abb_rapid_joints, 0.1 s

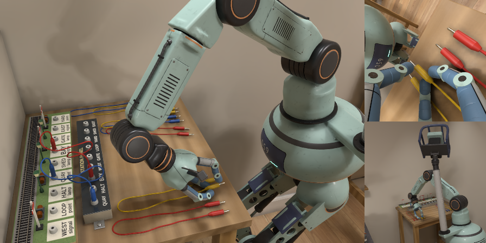R joints -19 41 90 10 82 13, 318 180 18, -70 -1 -71, 71 1 -70, 22, tips 0 -29 147, 12 7 147, -12 7 147. Torso joints 193. Base. Camera 557 744 612, -24 -80 -55, -96 29 0
MoveAbsJ [-18.9,41.3,90.0,10.2,81.7,13.5], vmax, fine, tool0;
g_MoveTo 21.7;
Set_thumb [0.0,-28.5,146.8];
Set_index [12.5,6.8,147.5];
Set_middle [-12.2,6.6,147.5];
Set_torso [193.4];
Set_base [0.0,0.0,0.0];

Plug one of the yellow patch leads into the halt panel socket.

g_MoveTo 17.1;
Set_thumb [0.0,-22.5,146.8];
Set_index [11.4,7.2,146.6];
Set_middle [-10.7,7.1,146.6];
Set_base [-0.2,0.3,0.0];
